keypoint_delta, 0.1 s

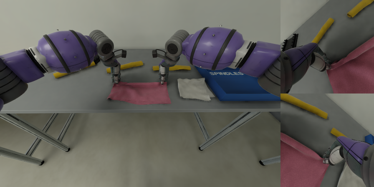R 120 351 439, 0 97 -26, -1 25 97, 0, tips 14 35 126, 22 48 125, 4 48 126, -13 47 122. L -127 352 441, -1 97 -25, -2 -25 -97, 0, tips 14 -38 125, 22 -49 125, 4 -48 125, -12 -47 121. Base. Head 0 46. Camera 1237, 0 72 70, 100 0 0

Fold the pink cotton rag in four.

R501501502500498496500500505t502514496i499495498m501496498r500501500 L493500502501500500501500500t502486495i498509497m500502499r500500500 B500500500 E500499
